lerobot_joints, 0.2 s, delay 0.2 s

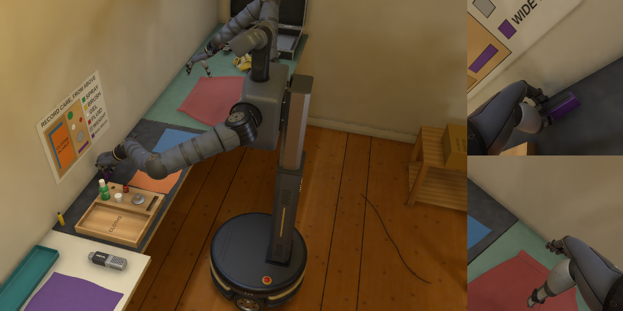R joints -4 132 -25 123 83 -14 46, 440 -424 235, 0 0 -100, 100 0 0, 96, tips 15 -12 123, 21 106 124, 4 106 125, -13 107 122, -28 104 102. L joints 69 34 -94 77 28 -48 76, 692 189 40, 17 1 -98, -98 -6 -17, 13, tips 15 -35 124, 24 -62 125, 6 -62 125, -10 -40 63, -21 -39 57. Torso joints 720. Base. Camera -189 1435 1343, 17 -74 -65, -97 -24 1
{"right_j1.pos": -3.9, "right_j2.pos": 131.8, "right_j3.pos": -24.7, "right_j4.pos": 123.0, "right_j5.pos": 82.8, "right_j6.pos": -13.9, "right_j7.pos": 45.9, "right_grip.pos": 100, "right_thumb_x.pos": 14.9, "right_thumb_y.pos": -12.0, "right_thumb_z.pos": 123.1, "right_index_x.pos": 21.1, "right_index_y.pos": 105.6, "right_index_z.pos": 124.2, "right_middle_x.pos": 3.9, "right_middle_y.pos": 106.3, "right_middle_z.pos": 125.3, "right_ring_x.pos": -12.5, "right_ring_y.pos": 106.7, "right_ring_z.pos": 121.6, "right_little_x.pos": -28.2, "right_little_y.pos": 104.3, "right_little_z.pos": 102.2, "left_j1.pos": 69.3, "left_j2.pos": 33.7, "left_j3.pos": -93.9, "left_j4.pos": 76.8, "left_j5.pos": 27.7, "left_j6.pos": -48.2, "left_j7.pos": 75.6, "left_grip.pos": 13, "left_thumb_x.pos": 15.2, "left_thumb_y.pos": -34.6, "left_thumb_z.pos": 124.0, "left_index_x.pos": 23.6, "left_index_y.pos": -62.0, "left_index_z.pos": 125.4, "left_middle_x.pos": 5.9, "left_middle_y.pos": -62.4, "left_middle_z.pos": 125.0, "left_ring_x.pos": -9.7, "left_ring_y.pos": -40.4, "left_ring_z.pos": 63.1, "left_little_x.pos": -20.9, "left_little_y.pos": -39.3, "left_little_z.pos": 56.8, "t1.pos": 719.7, "forward.pos": 0.0, "left.pos": 0.0, "turn_left.pos": 0.0}

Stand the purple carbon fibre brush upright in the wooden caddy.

{"right_j1.pos": -4.0, "right_j2.pos": 131.7, "right_j3.pos": -24.7, "right_j4.pos": 123.0, "right_j5.pos": 82.5, "right_j6.pos": -13.9, "right_j7.pos": 46.1, "right_grip.pos": 100, "right_thumb_x.pos": 14.9, "right_thumb_y.pos": -12.0, "right_thumb_z.pos": 123.1, "right_index_x.pos": 21.1, "right_index_y.pos": 105.6, "right_index_z.pos": 124.3, "right_middle_x.pos": 3.9, "right_middle_y.pos": 106.3, "right_middle_z.pos": 125.3, "right_ring_x.pos": -12.6, "right_ring_y.pos": 106.7, "right_ring_z.pos": 121.6, "right_little_x.pos": -28.2, "right_little_y.pos": 104.3, "right_little_z.pos": 102.2, "left_j1.pos": 74.8, "left_j2.pos": 36.4, "left_j3.pos": -93.3, "left_j4.pos": 82.6, "left_j5.pos": 33.2, "left_j6.pos": -52.9, "left_j7.pos": 72.5, "left_grip.pos": 1, "left_thumb_x.pos": 17.4, "left_thumb_y.pos": -55.9, "left_thumb_z.pos": 115.6, "left_index_x.pos": 21.6, "left_index_y.pos": -49.0, "left_index_z.pos": 121.6, "left_middle_x.pos": 6.0, "left_middle_y.pos": -51.5, "left_middle_z.pos": 120.0, "left_ring_x.pos": -9.7, "left_ring_y.pos": -40.4, "left_ring_z.pos": 59.4, "left_little_x.pos": -20.9, "left_little_y.pos": -40.1, "left_little_z.pos": 53.4, "t1.pos": 720.2, "forward.pos": 0.0, "left.pos": 0.0, "turn_left.pos": 0.0}
